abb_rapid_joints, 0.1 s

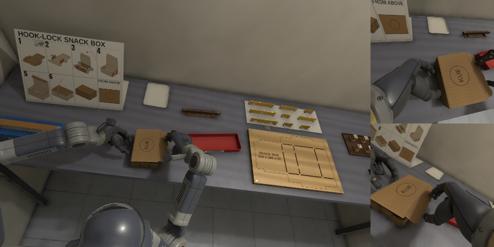R joints 90 31 -41 108 62 -90 -13, 408 -413 69, 22 27 -94, 98 -8 20, 51, tips 15 14 124, 24 79 125, 6 79 125, -10 40 66, -21 39 59. L joints -6 77 -86 74 62 -54 94, 450 -249 48, -33 -58 -75, -94 13 31, 50, tips 15 -14 125, 23 -79 126, 7 -79 125, -10 -41 66, -21 -39 60. Torso joints 474. Base. Camera -6 -263 884, 52 -24 -82, -21 -97 15
T_ROB_R: MoveAbsJ [89.7,31.4,-40.7,108.4,61.9,-90.2,-13.5], vmax, fine, tool0;
T_ROB_R: g_MoveTo 50.5;
T_ROB_R: Set_thumb [15.3,13.9,124.3];
T_ROB_R: Set_index [24.0,79.4,125.4];
T_ROB_R: Set_middle [6.4,79.4,125.1];
T_ROB_R: Set_ring [-9.5,40.0,65.7];
T_ROB_R: Set_little [-21.2,39.3,59.4];
T_ROB_L: MoveAbsJ [-6.4,76.6,-85.7,73.6,61.6,-54.2,94.4], vmax, fine, tool0;
T_ROB_L: g_MoveTo 50.0;
T_ROB_L: Set_thumb [15.2,-14.2,124.8];
T_ROB_L: Set_index [23.5,-79.2,125.6];
T_ROB_L: Set_middle [6.7,-79.4,125.1];
T_ROB_L: Set_ring [-9.8,-40.6,65.8];
T_ROB_L: Set_little [-21.1,-39.0,59.7];
Set_torso [474.2];
Set_base [0.0,0.0,0.0];

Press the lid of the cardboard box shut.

T_ROB_R: MoveAbsJ [88.6,33.7,-40.8,106.9,62.8,-91.5,-13.1], vmax, fine, tool0;
T_ROB_R: g_MoveTo 50.4;
T_ROB_R: Set_thumb [14.8,14.5,124.3];
T_ROB_R: Set_index [23.7,79.0,125.6];
T_ROB_R: Set_middle [6.3,79.6,125.0];
T_ROB_R: Set_ring [-9.5,40.1,65.8];
T_ROB_R: Set_little [-20.8,39.8,59.5];
T_ROB_L: MoveAbsJ [-7.6,76.7,-85.5,72.8,61.1,-54.5,95.4], vmax, fine, tool0;
T_ROB_L: Set_thumb [15.2,-14.3,124.8];
T_ROB_L: Set_middle [6.8,-79.5,125.1];
T_ROB_L: Set_ring [-9.9,-40.7,65.8];
T_ROB_L: Set_little [-20.8,-39.0,59.7];
Set_base [-0.1,0.0,0.0];
